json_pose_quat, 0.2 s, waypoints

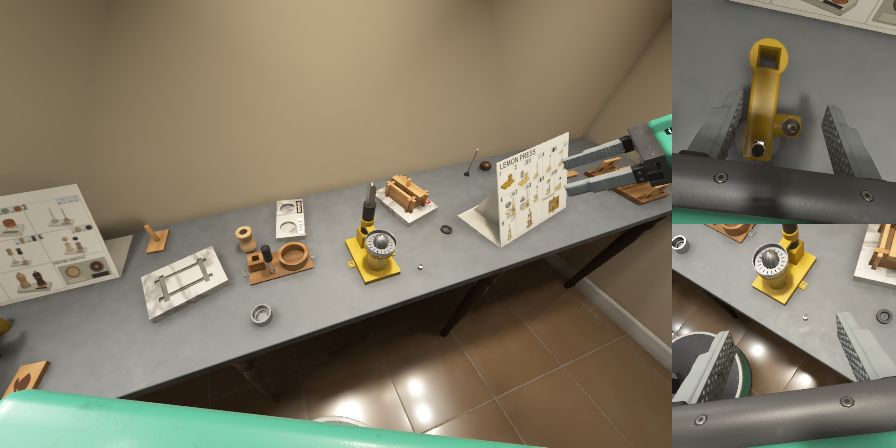R 533 -368 448, 30 64 -70, 91 -42 0, 80. L 278 905 143, 47 19 -86, 40 -91 3, 63. Base. Camera 132 8 701, 69 6 -72, 9 -100 0
{"right": {"position": [0.533, -0.368, 0.448], "rotation": [0.207, -0.778, -0.496, -0.326], "gripper": 0.080}, "left": {"position": [0.278, 0.905, 0.143], "rotation": [0.042, -0.943, -0.203, -0.260], "gripper": 0.063}, "base": [0.000, 0.000, 0.000]}

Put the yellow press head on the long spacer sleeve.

{"right": {"rotation": [0.207, -0.778, -0.495, -0.326]}, "left": {"position": [0.283, 0.922, 0.115], "rotation": [0.051, -0.940, -0.218, -0.256], "gripper": 0.061}}
